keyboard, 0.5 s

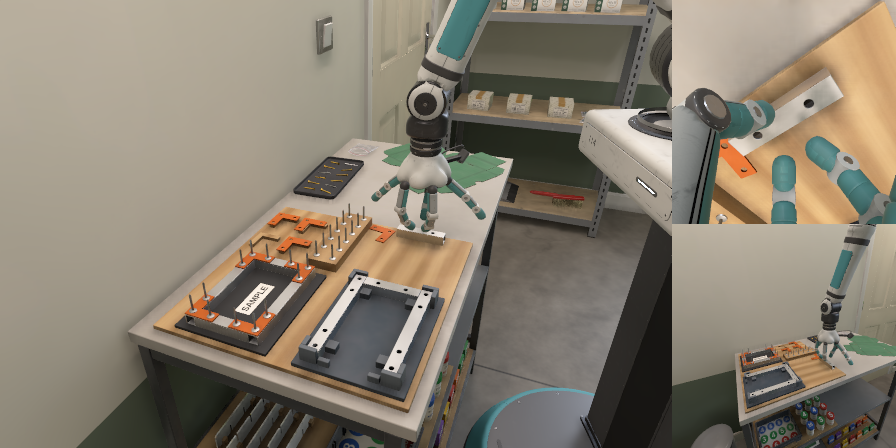R 162 504 888, 1 100 0, -41 0 -91, 32, tips 0 -24 147, 112 -37 129, 14 19 146, -14 20 147, -113 -37 129. Base. Camera 560, -1 50 87, 100 3 0

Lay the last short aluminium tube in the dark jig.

> f27
